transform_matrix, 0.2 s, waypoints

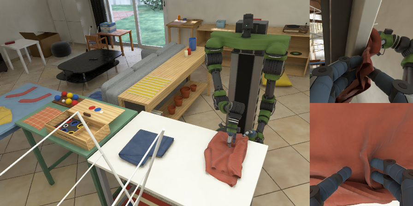R 642 118 823, 0 0 -100, -100 -4 0, 30, tips 0 -24 146, 12 23 147, -12 23 147. L 480 160 761, 85 -32 41, -38 15 91, 0, tips 0 9 146, 12 -7 147, -12 -6 147. Base. Camera 1801 401 1852, -69 -50 -52, -54 84 -9
right matrix: 0.037 -0.999 0.003 0.642 -0.999 -0.037 0.003 0.118 -0.003 -0.003 -1.000 0.823; gripper: 0.030; thumb: 0.000 -0.024 0.146; index: 0.012 0.023 0.147; middle: -0.012 0.023 0.147
left matrix: 0.353 -0.380 0.855 0.480 0.935 0.145 -0.322 0.160 -0.002 0.913 0.407 0.761; gripper: 0.000; thumb: 0.000 0.009 0.146; index: 0.012 -0.007 0.147; middle: -0.012 -0.006 0.147
base: 0.000 0.000 0.000

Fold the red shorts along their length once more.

right matrix: 0.036 -0.999 -0.003 0.641 -0.999 -0.036 -0.005 0.113 0.005 0.004 -1.000 0.832; gripper: 0.029
left matrix: 0.353 -0.271 0.895 0.476 0.936 0.107 -0.337 0.160 -0.004 0.957 0.291 0.770; thumb: 0.000 -0.022 0.126; index: 0.012 0.017 0.134; middle: -0.012 0.020 0.133
